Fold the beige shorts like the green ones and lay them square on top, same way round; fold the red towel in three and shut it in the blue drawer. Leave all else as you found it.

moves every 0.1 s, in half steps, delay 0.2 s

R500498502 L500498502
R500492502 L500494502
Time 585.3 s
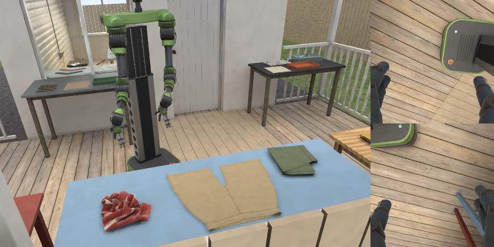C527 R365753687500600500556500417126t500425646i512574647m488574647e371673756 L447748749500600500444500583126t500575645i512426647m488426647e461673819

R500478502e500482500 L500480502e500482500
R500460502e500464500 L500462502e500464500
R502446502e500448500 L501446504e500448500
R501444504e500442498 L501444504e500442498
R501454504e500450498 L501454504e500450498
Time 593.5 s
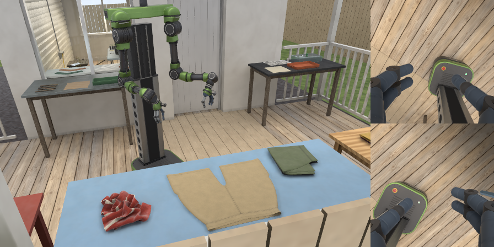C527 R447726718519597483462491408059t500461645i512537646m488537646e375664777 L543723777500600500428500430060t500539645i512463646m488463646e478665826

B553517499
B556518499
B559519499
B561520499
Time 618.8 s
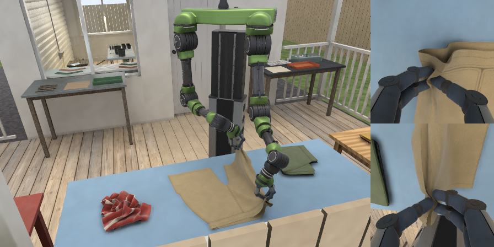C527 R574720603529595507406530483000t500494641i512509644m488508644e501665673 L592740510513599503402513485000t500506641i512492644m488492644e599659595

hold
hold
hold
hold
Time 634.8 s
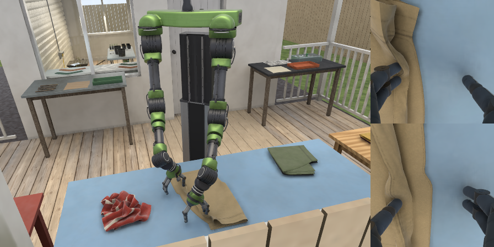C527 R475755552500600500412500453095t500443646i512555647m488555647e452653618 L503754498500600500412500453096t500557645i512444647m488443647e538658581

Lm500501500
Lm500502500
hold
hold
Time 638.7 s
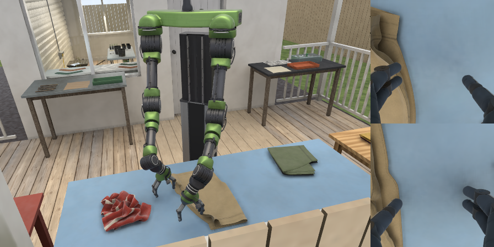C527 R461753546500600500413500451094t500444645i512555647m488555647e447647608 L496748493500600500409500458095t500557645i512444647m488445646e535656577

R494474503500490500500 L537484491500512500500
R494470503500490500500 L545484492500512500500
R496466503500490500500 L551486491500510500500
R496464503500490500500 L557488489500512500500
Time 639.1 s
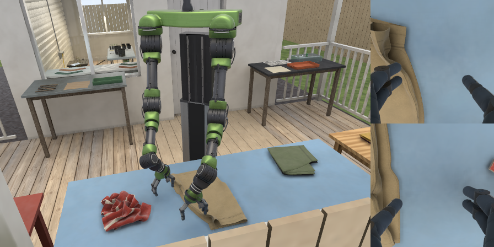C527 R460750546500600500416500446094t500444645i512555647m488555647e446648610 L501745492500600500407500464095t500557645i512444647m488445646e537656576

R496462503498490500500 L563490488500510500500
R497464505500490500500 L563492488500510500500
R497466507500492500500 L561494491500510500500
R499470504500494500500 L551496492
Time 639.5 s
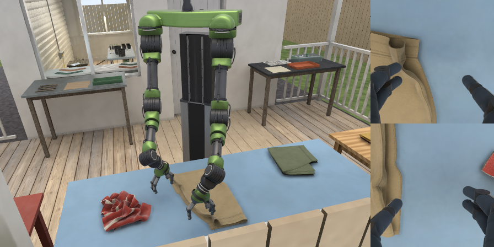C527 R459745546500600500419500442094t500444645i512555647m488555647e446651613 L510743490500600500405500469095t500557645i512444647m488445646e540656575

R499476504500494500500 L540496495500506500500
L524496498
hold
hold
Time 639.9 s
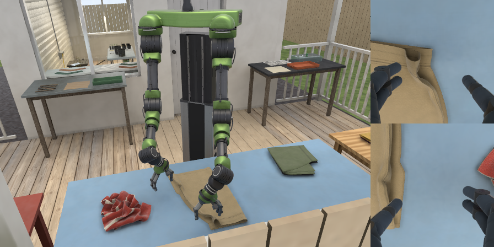C527 R459741546500600500421500439094t500444645i512555647m488555647e447652616 L517743488500600500404500473095t500557645i512444647m488445646e543655573

hold
L501498504
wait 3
L504500501498498498500
L508502499498496498500
L514506497496492499500
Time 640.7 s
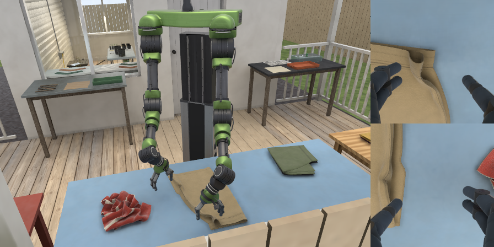C527 R459740546500600500421500438094t500444645i512555647m488555647e447652616 L519743488500600500404500474095t500557645i512444647m488445646e543655573

L516510497494490499500
L518516497492488499500
L517520495489486498500
L515522495487484498500
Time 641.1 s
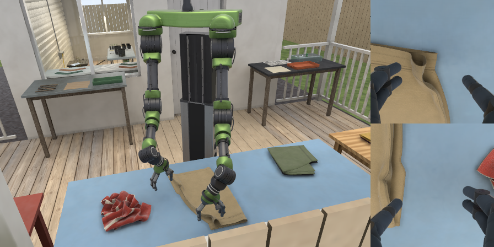C527 R459740546500600500421500438094t500444645i512555647m488555647e447652616 L521744487500600499404500471095t500557645i512444647m488445646e544655573

L509526496487482498500
L502530498489484498500
L496532499491486498500
L489528498493490497500
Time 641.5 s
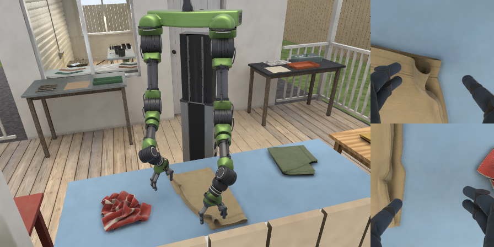C527 R459740546500600500421500438094t500444645i512555647m488555647e447652616 L523748486501600493407499463095t500557645i512444647m488445646e544656575

L486520499494492499500
L479512498
L473506497
L469500496
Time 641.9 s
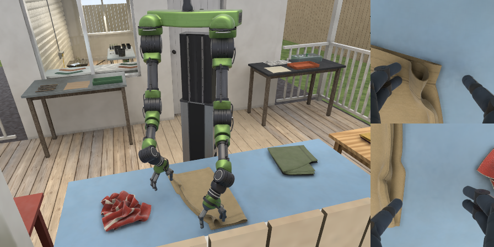C527 R459740546500600500421500438094t500444645i512555647m488555647e447652616 L522752485503599489410498457095t500557645i512444647m488445646e543656575

L464498494
L464496494
L462498495
L462498495
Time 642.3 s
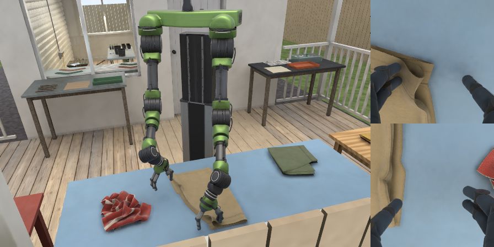C527 R459740546500600500421500438094t500444645i512555647m488555647e447652616 L518753484503599488410498456095t500557645i512444647m488445646e542655573

L462498493
L460498493
L460500493
L460498493
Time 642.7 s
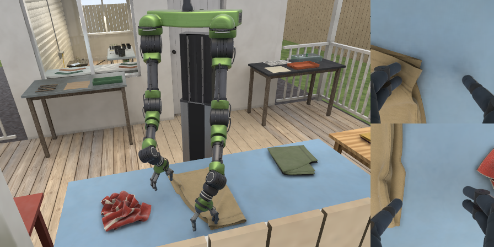C527 R459740546500600500421500438094t500444645i512555647m488555647e447652616 L512753483503599488410498457095t500557645i512444647m488445646e539653570

L462500495
L471498497
L477496498
L484492503500504500500
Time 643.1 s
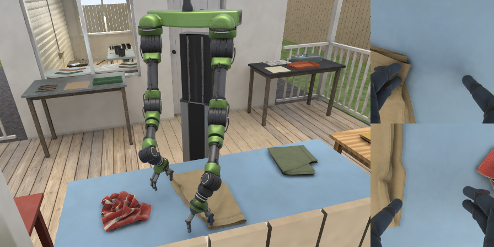C527 R459740546500600500421500438094t500444645i512555647m488555647e447652616 L507754482503599489410498456095t500557645i512444647m488445646e536650566

L491486504502506500500
L493480507502506500500
L494472509502506500500
L494466513502506500500
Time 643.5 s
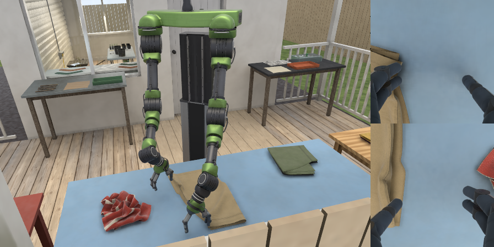C527 R459740546500600500421500438094t500444645i512555647m488555647e447652616 L503753481503599489409498458095t500557645i512444647m488445646e535649564

L495460515504508499500
L495460515504508499500
L495462515
L496468513502504500500
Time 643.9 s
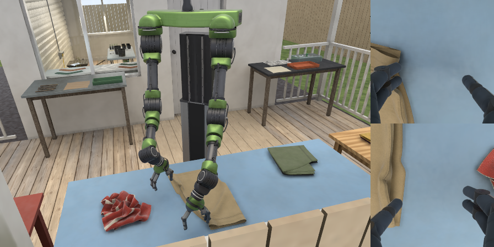C527 R459740546500600500421500438094t500444645i512555647m488555647e447652616 L503749482503599490408498461095t500557645i512444647m488445646e535652569

L498474511502504500500
L499482508
L499488504
hold
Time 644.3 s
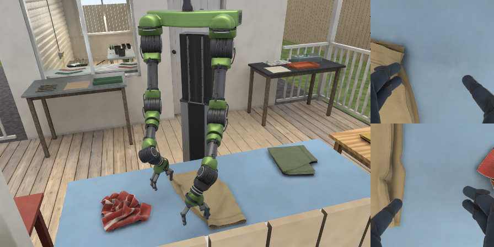C527 R459740546500600500421500438094t500444645i512555647m488555647e447652616 L502744484503600491407499463095t500557645i512444647m488445646e536654573

hold
hold
R499498504 L499496508498504500500
R497498507498498500500t500501500 L499496514498510500500t500499500i500501500
R494498509496496501500t500501500 L496496523498518498500
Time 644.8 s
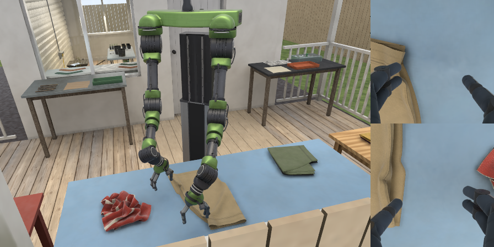C527 R459740546500600500421500438094t500444645i512555647m488555647e447652616 L502743484503600492407499464095t500557645i512444647m488445646e536654573

R490498512496494503500 L495494529497524496500m500501500
R488498514496490503500i500499500m500499500 L493492538495532495500i500501500
R487498517494488503500i500500499m500501500 L490490543495536495500t500499500
R485498519494488503500t500504500i500497500m500498500 L491492549495540495500i500501500m500501500
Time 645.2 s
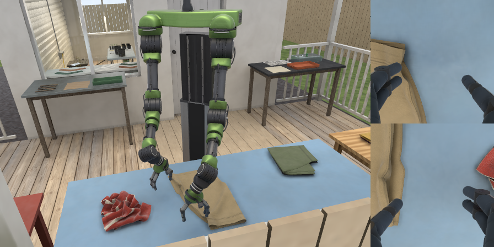C527 R458740547500600499423499437094t500444645i512555647m488555647e447653618 L501743487503599490404500473094t500556645i512445647m488445646e537656575

R485498519494488503500t500501500i500498500 L489492549495542495500
R485498519494488503500t500503500i500497500 L491492552495542495500t500495500i500504500m500504500
R485500519494488503500t500499500i500499500 L491492550495544495500t500499500i500501500m500501500
R487500517494488501500t500499500m500499500 L491492550495544493500i500501500m500501500
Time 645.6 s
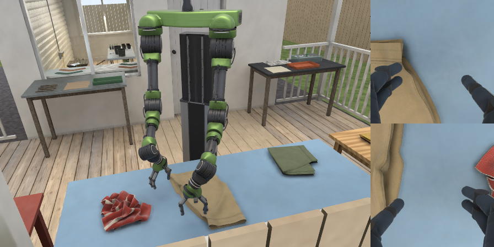C527 R456740549498600496427496432090t500446645i512553646m488554647e446655621 L500742494503599487400502493092t500555645i512446647m488446646e538658581

R485500517494488503500t500500501m500498500 L491492550495544493500t500501500i500501500m500501500
R485498517494488503500t500501500 L489494551495542493500
R487498517494488503500t500500499i500499500m500501500 L489494551495542495500t500499500
R487498519494488503500t500503500i500496500m500498500 L491496550495542495500
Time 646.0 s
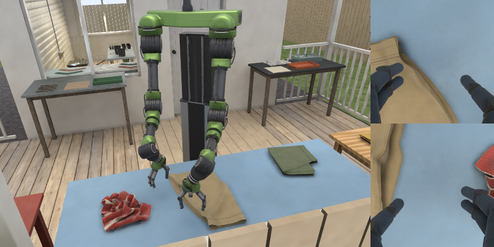C527 R454740551497600493431493428089t500446646i512552646m488553647e446657625 L499741500503599483401505513089t500554645i512447647m488447646e538660587

R487498517494488503500t500501500i500498500 L491494549495544495500m500501500
R487498517492488501500m500498500 L491496550495544495500t500499500i500501500
R487500517494488503500m500501500 L491496549497544494500
R487500517494488503500t500501500m500499500 L491496550497542494500t500495500i500504500m500504500
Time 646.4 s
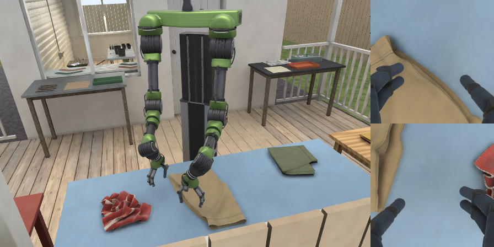C527 R452740554496599490436490423085t500448646i512550646m488551647e446659629 L497740508502598480408509538088t500553645i512448647m488448646e539662592

R487500517494488503500i500499500m500500499 L491496549495542493500t500499500i500501500m500501500
R487500517494488503500t500504500i500496500m500497500 L491498550495542493500t500496500i500503500m500504500
R488498514494488503500t500501500i500499500m500498500 L491498550497544492500t500500501i500501500m500501500
R488498514494488503500m500499500 L491498549497544492500t500501500
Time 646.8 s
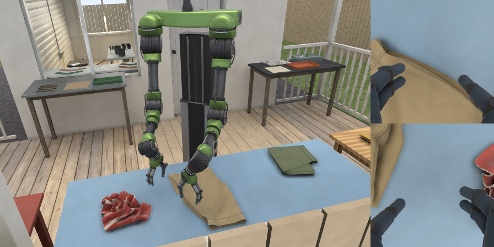C527 R450740556496599487441487420085t500449645i512550646m488551647e446660632 L496740514500597478417513555083t500550645i512450646m488450646e540663596

R489500516496488503500t500501500i500500501m500499500 L491498549499544492500t500501500
R488500514496488503500t500501500 L491500549499542492500t500500499
R488500514496488503500i500499500 L491498549499542492500t500501500m500501500
R488500514497488505500m500499500 L491500549499542492500t500496500i500504500m500504500
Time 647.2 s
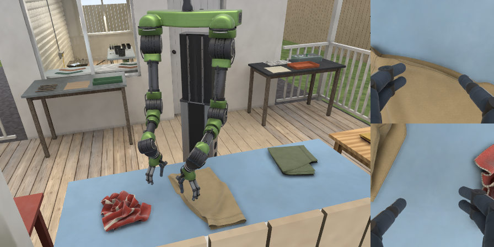C527 R448740558495599484447484417081t500450645i512549647m488549647e446661636 L494740523498597475435518574082t500550646i512451646m488452646e540664601

R489500516497488505500i500501500 L491500549498542490500t500499500i500501500m500501500
R488500514497486505500t500504500i500498500m500497500 L490500547498544490500t500495500i500503500m500503500
R488500514497488505500t500501500i500500499m500499500 L491500549498544490500t500499500i500501500m500501500
R488500514496488503500t500504500i500497500m500497500 L491500549499544492500m500500501
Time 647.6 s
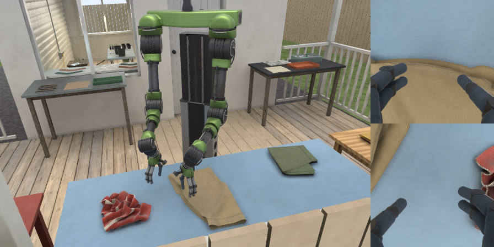C527 R446740560494598482453481414080t500451645i512548647m488548647e446662638 L493740530497597475454521586078t500548645i512453646m488454646e541664604

R488500514496488503500t500501500i500499500m500499500 L491500549499542492500
R489502516496488503500t500499500 L490500547499542492500
R490502514497488505500t500499500i500499500m500499500 L490500547499542492500t500499500i500501500
R490502514497488505500 L491500549499542492500t500496500i500504500m500503500
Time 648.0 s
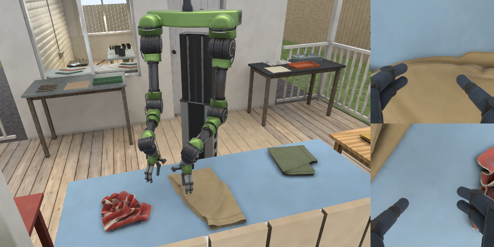C527 R445740562494598480459479411075t500454645i512546647m488546647e446663641 L491740537496597475475523594077t500547646i512454646m488453647e542665607

R490502514497488505500t500501500 L491500549498542490500t500499500i500502500m500502499
R490502514497488505500t500505500i500497500m500497500 L490502547498542490500t500497500i500503500
R490500514496488503500t500501500i500499500m500499500 L490502547498542490500t500501500i500500501
R490500512496488503500i500499500m500499500 L492502542499540492500i500499500
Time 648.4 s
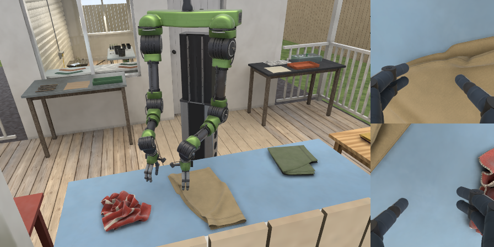C527 R443741563493597478465477409075t500454646i512546647m488545647e446663644 L490740544495597475498525597072t500545646i512456646m488456647e542665609

R492500512496490503500t500499500 L493502538499536494500t500501500i500499500
R494502509496492503500 L494502532499528496500
R495500507498494502500 L495502525499522496500
hold
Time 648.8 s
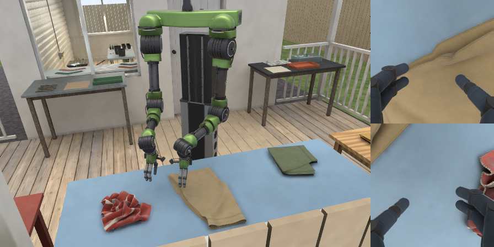C527 R442741565493597476470475408072t500455646i512544647m488544647e446664646 L489741549494597475517526595073t500545646i512456647m488456646e543665611

hold
hold
hold
hold
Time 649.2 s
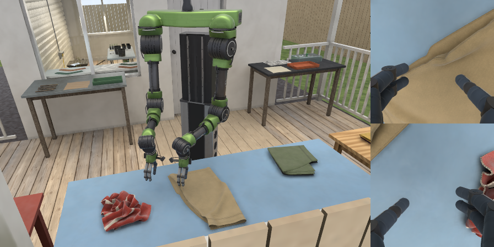C527 R441741565493597475473474407072t500455646i512544647m488544647e446664647 L488741552493597476526525593073t500545646i512456647m488456646e544665612

hold
R502498502
L502498502
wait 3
B500500501
B500500508
B500500521
B500500537
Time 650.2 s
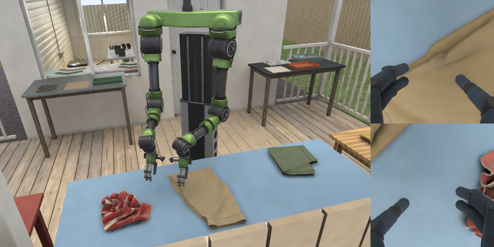C527 R441741565493597475473474407072t500455646i512544647m488544647e446664647 L488741552493597476526525593073t500545646i512456647m488456646e544665612

B500500551
L502500500 B500500562
B500500570
B500500574
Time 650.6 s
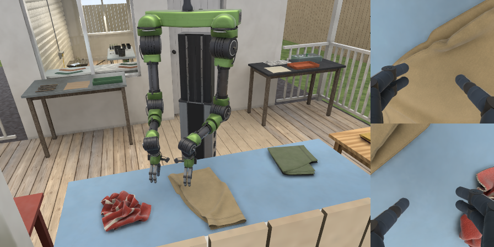C527 R450741560496597475482474405072t500455646i512544647m488544647e448664642 L498741551495597475517525595073t500545646i512456647m488456646e548665616

B500500576
B500500573
B500500568
B500500558
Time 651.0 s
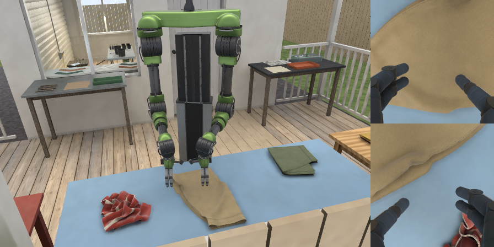C527 R469741551500597474499474403072t500455646i512544647m488544647e452664630 L517741551500597475500525597073t500545646i512456647m488456646e556665626

B500500546
B500500532
B500500516
hold
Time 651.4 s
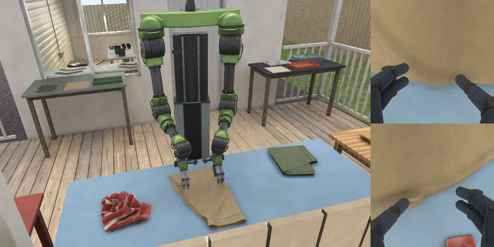C527 R491741546505597475519474405072t500455646i512544647m488544647e458664621 L539741556505597475481525595073t500545646i512456647m488456646e560665635

hold
R497504501502500501500 L499504502502500501500 B500500500
R498508499506500502500 L500508500504500501500
R499516497509500503500 L502516501509500503500
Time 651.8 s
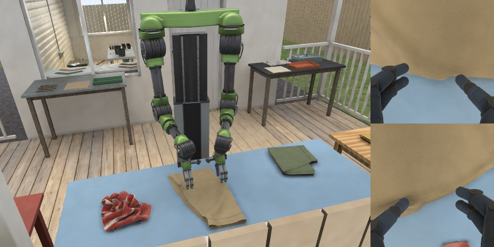C527 R494741546506597475521474406072t500455646i512544647m488544647e459664620 L541741556505597475478525594073t500545646i512456647m488456646e561665636

R499522496512500502500 L501522498512500502500
R499530496516500503500 L501528498516500503500
R498534493520500504500 L501534498520500504500
R497538495522500505500 L501536496522500505500
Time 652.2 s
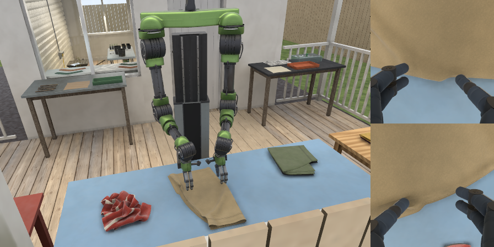C527 R494743545505598479522478405072t500455646i512544647m488544647e460663617 L542743556505598479478522595073t500545646i512456647m488456646e561665634

R497538495522498505500 L501538498522500505500
R499536497522498505500 L501536498522500505500
R500530500520500504500 L500530500520500504500
R500522500516500503500 L500524500516500503500
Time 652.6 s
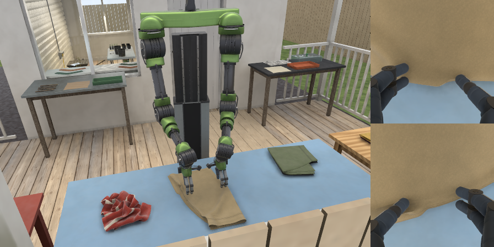C527 R493749544503599489522489403072t500455646i512544647m488544647e464661608 L542749556502599489477511597073t500545646i512456647m488456646e559664626

R499516502511500504500 L499516502512500502500
hold
R499504504504500501500 L499504502
hold
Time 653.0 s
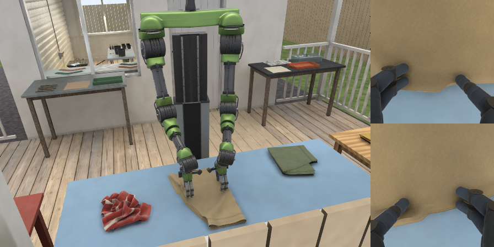C527 R493753544501600498523498403072t500455646i512544647m488544647e467657599 L542753556501600499477502597073t500545646i512456647m488456646e558662618

hold
hold
hold
hold
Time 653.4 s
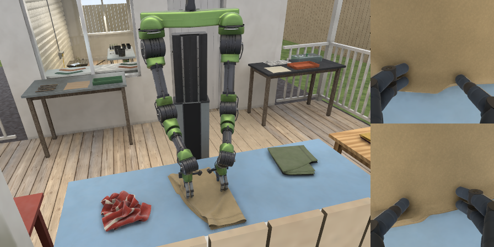C527 R493754544500600500523500403072t500455646i512544647m488544647e468656597 L542754556500600500477500597073t500545646i512456647m488456646e558662617

R499502502 L499502502
R499504502
R499506502 L499504502
R499506502 L499504502
R499508502 L499506502
R499508502
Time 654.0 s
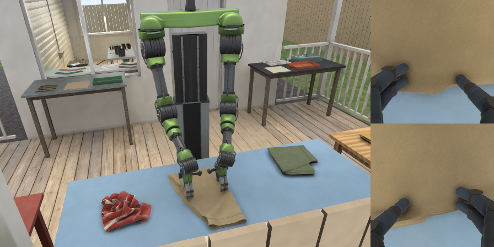C527 R493754544500600500523500403072t500455646i512544647m488544647e468656597 L542754556500600500477500597073t500545646i512456647m488456646e558662616

L499504502
R501506503 L499504502
R501506503 L499506502
R499508502
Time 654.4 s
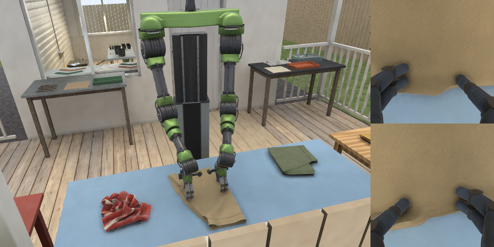C527 R493756544500600500523500403072t500455646i512544647m488544646e468655595 L542755556500600500477500597073t500545646i512456647m488456646e558662616

R499506502 L500506500
hold
L500506500
hold
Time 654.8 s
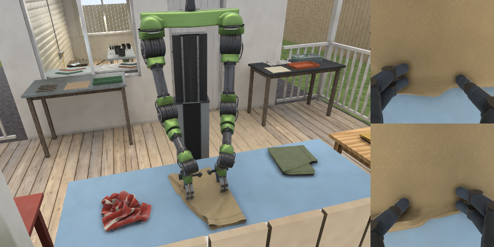C527 R493757544500600500523500403072t500455645i512544646m488544646e469655595 L542756556500600500477500597073t500545646i512456647m488455646e558662615

Rm500501501 L499504502m500500501
hold
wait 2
Rm500502500
Ri500501501 Lt500499500
